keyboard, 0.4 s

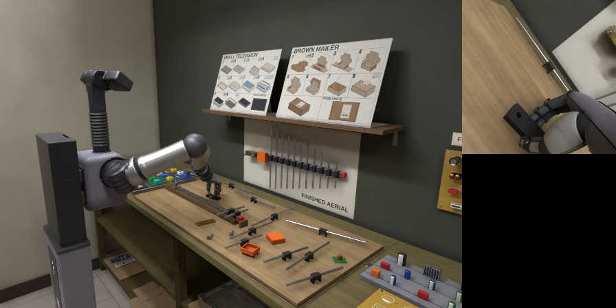R -86 547 1484, 1 100 1, 69 -2 72, 20, tips 12 21 105, 20 53 106, 6 54 105, -8 34 53. Base. Camera 572, 0 22 98, 100 0 0

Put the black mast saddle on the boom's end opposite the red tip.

> a6 r47 w4 x15 thumb 0 1 -1 index 0 -2 -1 middle 0 -1 -1 ring 0 0 -2
